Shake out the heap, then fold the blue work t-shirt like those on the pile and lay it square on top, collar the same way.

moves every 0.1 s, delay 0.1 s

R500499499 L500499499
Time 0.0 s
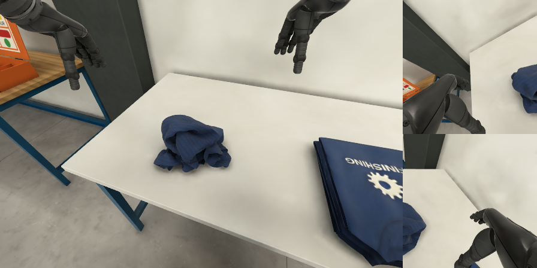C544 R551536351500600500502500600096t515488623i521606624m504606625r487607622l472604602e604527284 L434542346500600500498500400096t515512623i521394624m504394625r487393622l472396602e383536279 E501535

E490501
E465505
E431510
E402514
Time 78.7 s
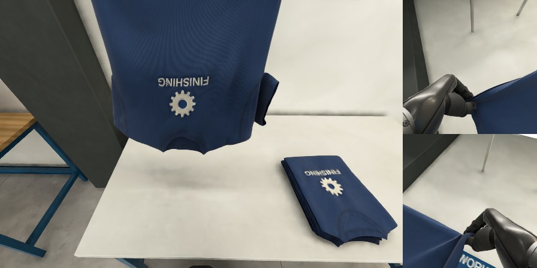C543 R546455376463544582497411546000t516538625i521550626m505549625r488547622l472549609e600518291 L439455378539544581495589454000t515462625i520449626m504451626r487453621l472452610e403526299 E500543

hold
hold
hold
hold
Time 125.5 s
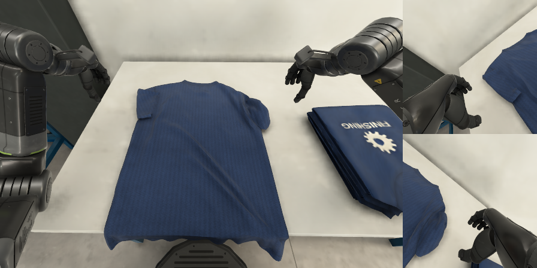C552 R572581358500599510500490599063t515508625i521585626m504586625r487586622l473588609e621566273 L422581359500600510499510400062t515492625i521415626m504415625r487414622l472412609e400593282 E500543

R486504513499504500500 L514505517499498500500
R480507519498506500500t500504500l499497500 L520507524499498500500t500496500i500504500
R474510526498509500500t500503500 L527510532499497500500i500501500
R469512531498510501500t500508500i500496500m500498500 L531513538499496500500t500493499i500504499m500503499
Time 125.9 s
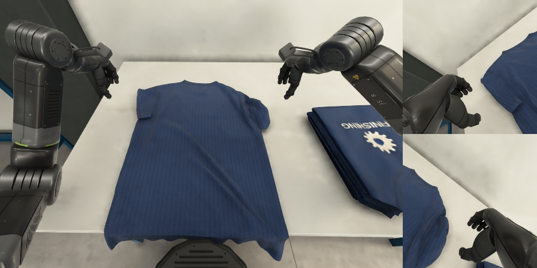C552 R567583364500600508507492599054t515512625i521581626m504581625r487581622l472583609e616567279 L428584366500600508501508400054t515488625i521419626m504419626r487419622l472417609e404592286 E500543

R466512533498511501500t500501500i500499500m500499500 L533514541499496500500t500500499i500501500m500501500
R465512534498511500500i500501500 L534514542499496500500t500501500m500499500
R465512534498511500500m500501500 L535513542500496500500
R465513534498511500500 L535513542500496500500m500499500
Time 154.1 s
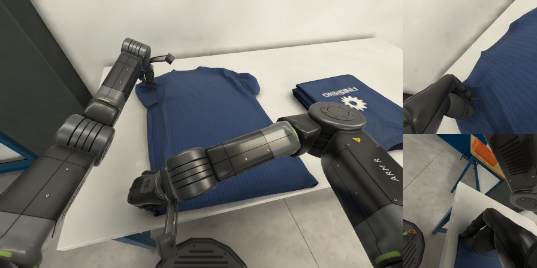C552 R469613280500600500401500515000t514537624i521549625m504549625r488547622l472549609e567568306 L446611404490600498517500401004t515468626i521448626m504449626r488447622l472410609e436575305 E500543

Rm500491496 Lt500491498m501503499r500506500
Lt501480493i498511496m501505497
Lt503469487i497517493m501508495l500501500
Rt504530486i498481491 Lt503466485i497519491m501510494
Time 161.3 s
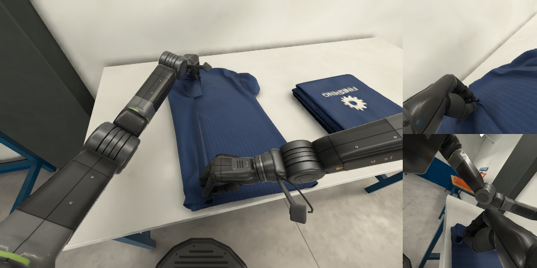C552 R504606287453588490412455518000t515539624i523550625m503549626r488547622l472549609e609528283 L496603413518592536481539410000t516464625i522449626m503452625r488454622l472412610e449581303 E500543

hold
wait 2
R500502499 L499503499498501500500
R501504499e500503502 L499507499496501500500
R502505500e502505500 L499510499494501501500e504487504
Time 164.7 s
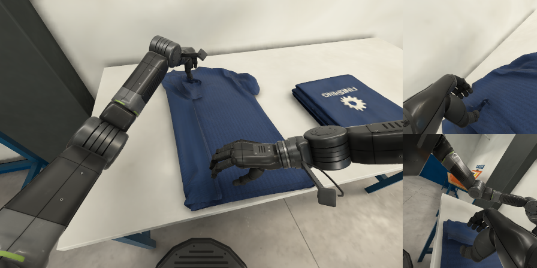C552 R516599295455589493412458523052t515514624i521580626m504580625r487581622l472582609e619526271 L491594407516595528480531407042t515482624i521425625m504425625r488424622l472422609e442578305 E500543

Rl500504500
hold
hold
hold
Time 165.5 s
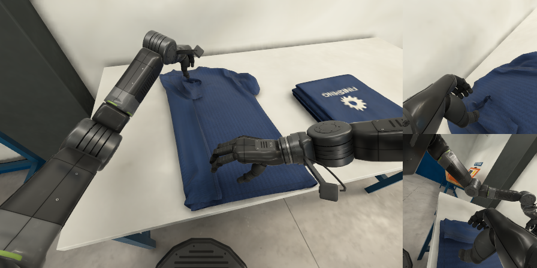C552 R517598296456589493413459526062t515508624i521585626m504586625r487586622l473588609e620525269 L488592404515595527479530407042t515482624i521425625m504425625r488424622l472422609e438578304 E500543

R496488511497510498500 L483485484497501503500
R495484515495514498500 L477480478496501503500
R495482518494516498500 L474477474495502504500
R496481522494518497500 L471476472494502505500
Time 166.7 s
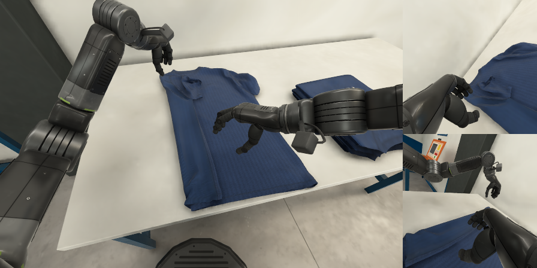C552 R518586314462592499431472567062t515508624i521585626m504586625r487586622l473588609e613511267 L469576384505599514471515405042t515482624i521425625m504425625r488424622l472422609e421576302 E500543

R517493520498508496500e508508496 L492495486498502501500
R521493524498509495500e513516496 L493495484498502501500
R528493531498511494500e516524497 L492495481497503501500
R534492537498512492500e515526499 L491495477497504501500
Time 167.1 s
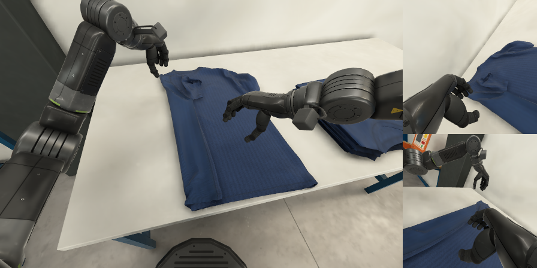C552 R526584323467594500437478575062t515508624i521585626m504586625r487586622l473588609e616513265 L466575378504599512469512406042t515482624i521425625m504425625r488424622l472422609e418576301 E500543

R537491541498513492500e512526502 L490495476497504501500
R537491541498513491500e508522505 L491495475497504501500
R538492541498513491500e504520508 L490496476497504501500
R538491541499513491500e498510510 L490496476497505501500
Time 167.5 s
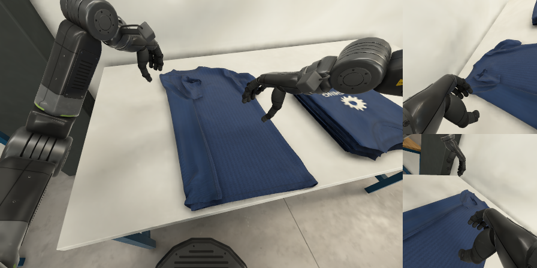C552 R541581339478598502449487585062t515508624i521585626m504586625r487586622l473588609e621523265 L463573369503600508463508407042t515482624i521425625m504425625r488424622l472422609e413577298 E500543

R537491541499513491500e493500511 L490496476496505501500
R537490541499513491500e488492513 L491494476497504501500
R536492540498513491500e486492515 L491495476497504501500
R534492537498512492500e485491515 L491496477497504501500
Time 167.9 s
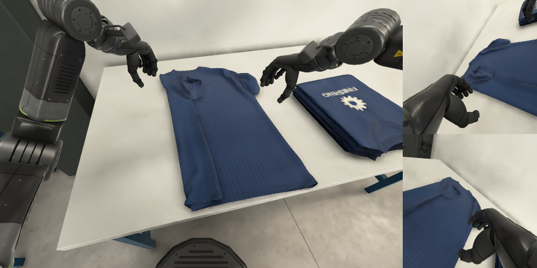C552 R556578355490599502463494593062t515508624i521585626m504586625r487586622l473588609e619524269 L459572360501600504458504409042t515482624i521425625m504425625r488424622l472422609e408578296 E500543

R530493533499511493500 L492496480497503501500
R523494526500508494500 L494497484498502501500
R516496518500506496500 L496497489498502500500e491496497
R510496511500504497500 L497498493e491494497
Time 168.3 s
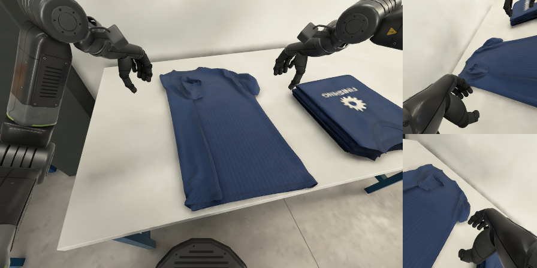C552 R567577366497600501475499597062t515508624i521585626m504586625r487586622l473588609e614522275 L456571354500600501455501411042t515482624i521425625m504425625r488424622l472422609e405578294 E500543

L498498496
R501498500
hold
R500499499
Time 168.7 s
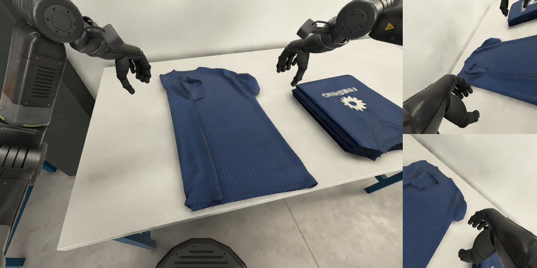C552 R570576369500600500478500598062t515508624i521585626m504586625r487586622l473588609e613521276 L456571352501600500454500411042t515482624i521425625m504425625r488424622l472422609e402577293 E500543

hold
hold
hold
R500498500 L500499500
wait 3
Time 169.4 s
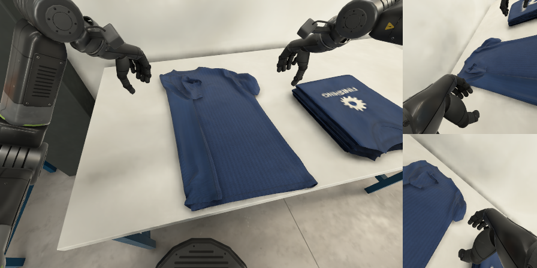C552 R570576370500600500478500598062t515508624i521585626m504586625r487586622l473588609e613521276 L456571352501600500454500411042t515482624i521425625m504425625r488424622l472422609e402577293 E500543

hold
B500496503
B500487510
B501476519
B501465527
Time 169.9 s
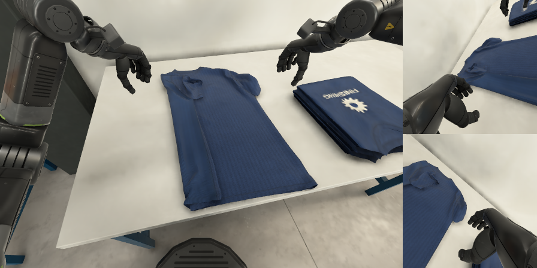C552 R570575370501600500478500598062t515508624i521585626m504586625r487586622l473588609e613521276 L456571352501600500454500411042t515482624i521425625m504425625r488424622l472422609e403577294 E500543

L505498499500500501500 B502456534
B502448541
B503442546
B503437549
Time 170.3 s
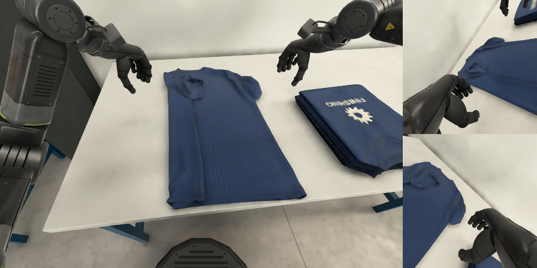C552 R570576370500600500478500598062t515508624i521585626m504586625r487586622l473588609e611522275 L456571352500600500454500411042t515482624i521425625m504425625r488424622l472422609e401576295 E500543

B503435551
B504434552
B504435551
B503439548
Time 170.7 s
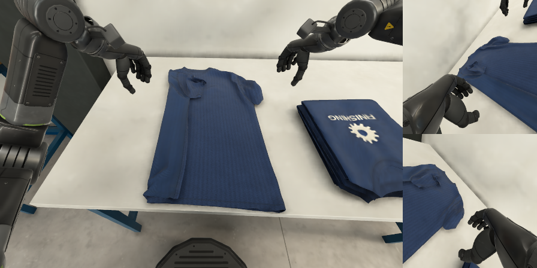C552 R570576370500600501478499598062t515508624i521585626m504586625r487586622l473588609e610522275 L456571352500600500454500411042t515482624i521425625m504425625r488424622l472422609e400576295 E500543

B503444544
B502451538
B502460531
B501470524
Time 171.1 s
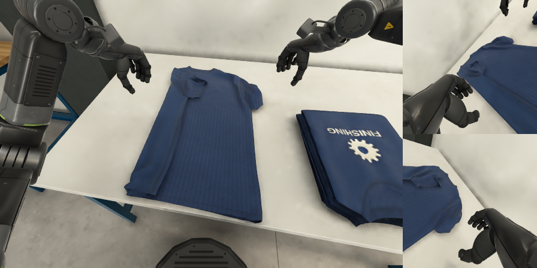C552 R569576370500600500478500598062t515508624i521585626m504586625r487586622l473588609e610521275 L456571352500600500454500411042t515482624i521425625m504425625r488424622l472422609e400576294 E500543

B501480516
B500491508
hold
hold
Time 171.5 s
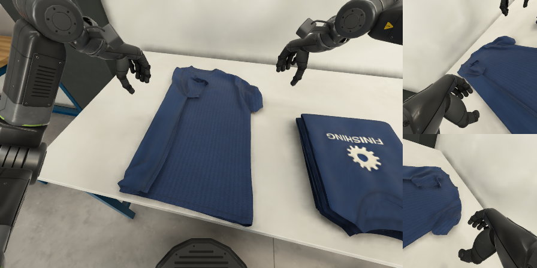C552 R569576370500600500478500598062t515508624i521585626m504586625r487586622l473588609e611521277 L455571352500600500454500411042t515482624i521425625m504425625r488424622l472422609e401576293 E500543

hold
hold
hold
hold
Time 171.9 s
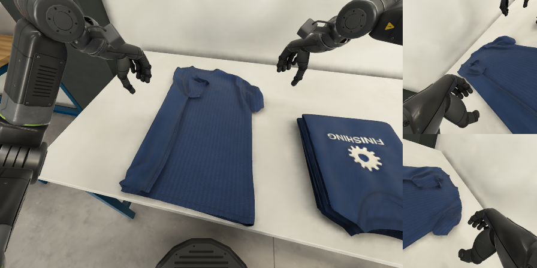C552 R570576370500600500478500598062t515508624i521585626m504586625r487586622l473588609e613521276 L456571352500600500454500411042t515482624i521425625m504425625r488424622l472422609e403576293 E500543

hold
hold
Le496496499
Le486486496
Le479477493
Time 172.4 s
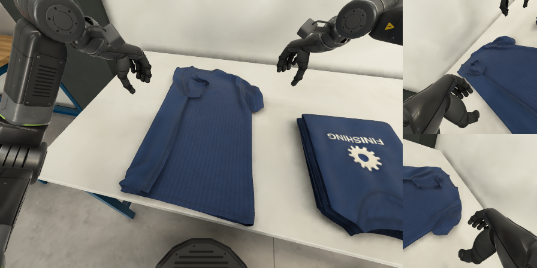C552 R570576370500600500478500598062t515508624i521585626m504586625r487586622l473588609e613521276 L456571352500600500454500411042t515482624i521425625m504425625r488424622l472422609e402576293 E500543

L499498499e476472491
Le479471491
Le481471491
Le483471491
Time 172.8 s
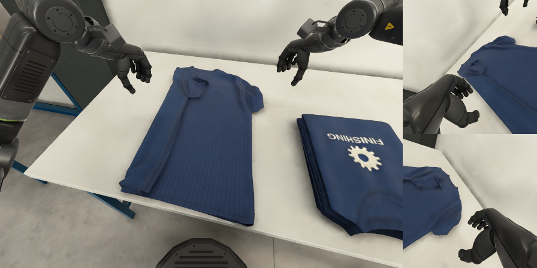C552 R570576370500600500478500598062t515508624i521585626m504586625r487586622l473588609e613522277 L456571352500600500454500411042t515482624i521425625m504425625r488424622l472422609e394566290 E500543

L500499499e485471491
Le488471492
Le490472492
Le493476493
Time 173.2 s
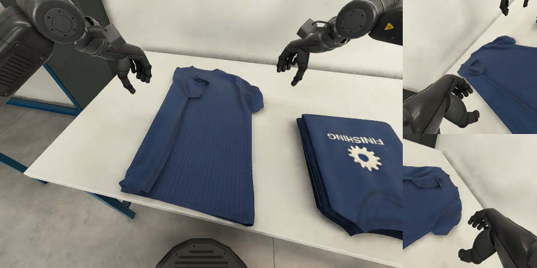C552 R570576370500600500478500598062t515508624i521585626m504586625r487586622l473588609e613521276 L456571352500600500454500411042t515482624i521425625m504425625r488424622l472422609e388555287 E500543

hold
hold
hold
hold
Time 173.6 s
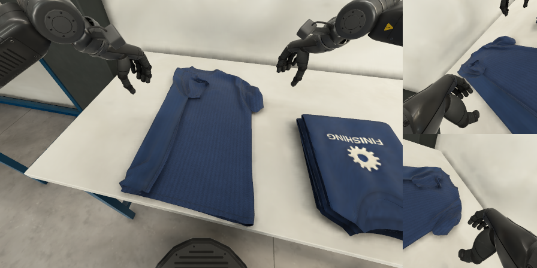C552 R570576370500600500478500598062t515508624i521585626m504586625r487586622l473588609e613522277 L456571352500600500454500411042t515482624i521425625m504425625r488424622l472422609e386549285 E500543

hold
R499499500500501500500t500498500i500502500m500502500r500502500l500501500 L504500495500502500500
R499500502t500495500i500505500m500505500r500505500l500503499 L509502489500504500500
R498501505500503500500t500495500r500505500l500504499 L516504482500507500500
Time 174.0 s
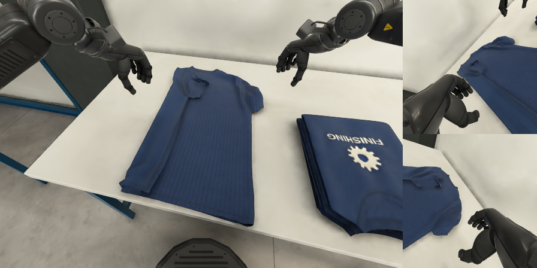C552 R570576370500600500479500598065t515507624i521587626m504587625r487587622l472589609e613522277 L457572351500600500452500412042t515482624i521425625m504425625r488424622l472422609e386549285 E500543

R498502507500504500500 L523507476500509500500
R497503509500506500500 L530509468500512500500e502502502
R497504511500507500500 L536511463501515500500e502503503
R496504512501507500500 L538511460501516500500
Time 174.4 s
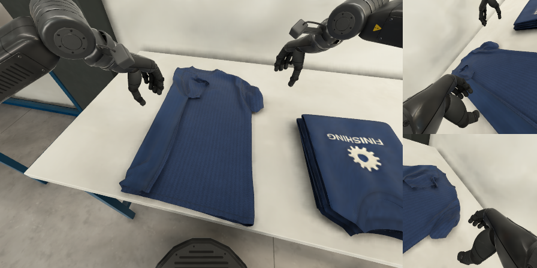C552 R569578373500600500485500599072t515503624i521590626m504590625r487591622l472593608e610521279 L466575341500600500441500419042t515482624i521425625m504425625r488424622l472422609e386550285 E500543

R497504513501507500500 L539512459500516500500
R496504513500507500500 L539512459499516500500
R496505512500507500500 L540513459499517500500
R496506511500507500500e489506512 L539513459500516500500
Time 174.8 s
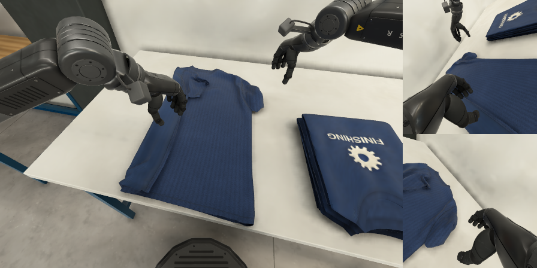C552 R567579379500600500494500600072t515503624i521590626m504590625r487591622l472593608e605521283 L482580326500600500425500434042t515482624i521425625m504425625r488424622l472422609e389552288 E500543

R496507511500508500500e490508511 L539513459500515500500
R496510511500508500500e489509512 L539514459500514499500
R495511510500508500500 L539515460500514499500
R495514509500507499500 L538515460500513500500
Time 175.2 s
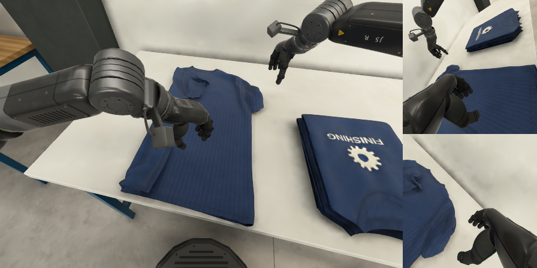C552 R566583384499600500504500600072t515503624i521590626m504590625r487591622l472593608e601524288 L497586310500600500413500451042t515482624i521425625m504425625r488424622l472422609e397554295 E500543

R495514509501508499500 L538515460500513500500
R494515508501508500500 L539515459500513500500e538506519
R494514508500508500500 L538515460500512499500
R495516508500507500500 L537516461500512500500
